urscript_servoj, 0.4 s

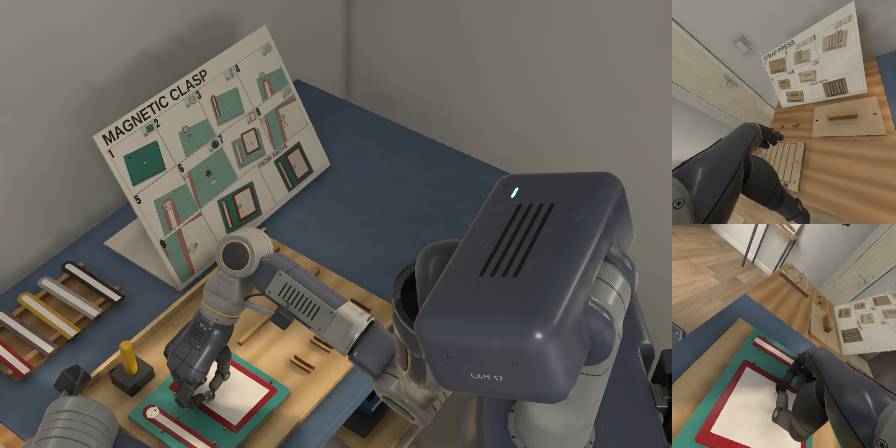R joints 80 30 -44 86 59 -99 -72, 397 -400 36, 0 0 -100, 66 75 0, 4, tips 17 33 107, 18 61 108, 7 44 68, -10 42 60, -22 40 55. L joints -53 64 30 81 -45 -98 7, 547 -42 268, 0 0 -100, -100 0 0, 96, tips 15 12 123, 21 -106 124, 4 -106 125, -13 -107 122, -28 -104 102. Torso joints 582. Base. Camera 206 420 1167, 0 -73 -69, -100 0 0
servoj([1.3915, 0.5272, -0.7717, 1.5058, 1.0267, -1.7255, -1.2643]) # right
rq_move(243) # right
set_thumb([0.017, 0.033, 0.107]) # right
set_index([0.018, 0.061, 0.108]) # right
set_middle([0.007, 0.044, 0.068]) # right
set_ring([-0.010, 0.042, 0.060]) # right
set_little([-0.022, 0.040, 0.055]) # right
servoj([-0.9319, 1.1160, 0.5294, 1.4181, -0.7850, -1.7060, 0.1137]) # left
rq_move(0) # left
set_thumb([0.015, 0.012, 0.123]) # left
set_index([0.021, -0.106, 0.124]) # left
set_middle([0.004, -0.106, 0.125]) # left
set_ring([-0.013, -0.107, 0.122]) # left
set_little([-0.028, -0.104, 0.102]) # left
set_torso([0.582])
set_base([0.000, 0.000, 0.0000])

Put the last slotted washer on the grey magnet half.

servoj([1.3927, 0.5207, -0.7735, 1.4997, 1.0214, -1.7186, -1.2731]) # right
rq_move(253) # right
set_thumb([0.018, 0.035, 0.105]) # right
set_index([0.018, 0.058, 0.106]) # right
set_ring([-0.010, 0.041, 0.060]) # right
set_little([-0.022, 0.040, 0.054]) # right
